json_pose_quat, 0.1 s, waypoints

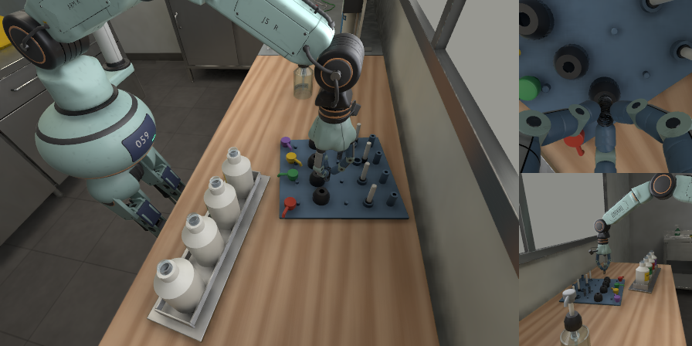R 663 -75 109, 3 -1 -100, 52 -86 2, 10, tips 0 -14 146, 11 7 147, -10 6 146. Base. Camera 642 -504 556, -23 64 -73, 97 23 -10
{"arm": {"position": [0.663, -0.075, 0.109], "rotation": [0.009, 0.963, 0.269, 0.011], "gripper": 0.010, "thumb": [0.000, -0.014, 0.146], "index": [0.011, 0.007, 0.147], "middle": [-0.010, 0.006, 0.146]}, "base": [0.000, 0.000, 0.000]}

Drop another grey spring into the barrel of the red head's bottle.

{"arm": {"position": [0.607, -0.120, 0.146], "rotation": [0.007, 0.964, 0.265, 0.011], "gripper": 0.000, "thumb": [0.000, -0.007, 0.143], "index": [0.004, 0.002, 0.142], "middle": [-0.004, 0.003, 0.143]}}
